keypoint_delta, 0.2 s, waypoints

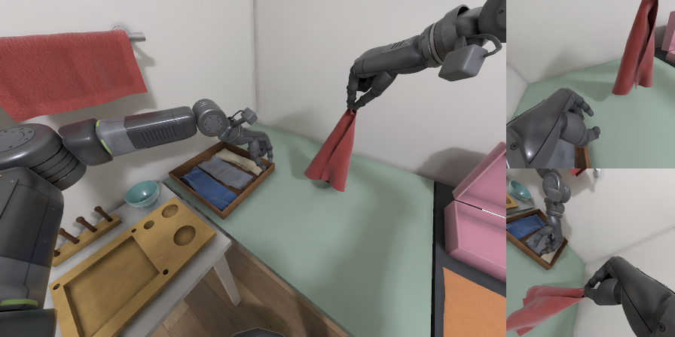R 224 152 384, 6 92 39, -73 -23 64, 0, tips 14 42 125, 18 51 126, 6 45 63, -10 43 56, -22 42 51. L 30 338 407, 35 91 -23, -56 0 -83, 13, tips 15 -28 124, 15 -66 125, 7 -44 74, -10 -41 66, -21 -39 60. Base. Head 12 32. Camera 1262, -2 66 75, 100 4 0

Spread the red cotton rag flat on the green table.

R500500500t503523491i503478489m500500500r500500500l501499501 L500500500497500496502500504t500500500i500500500m500500500r500500500l500501499 B500500500
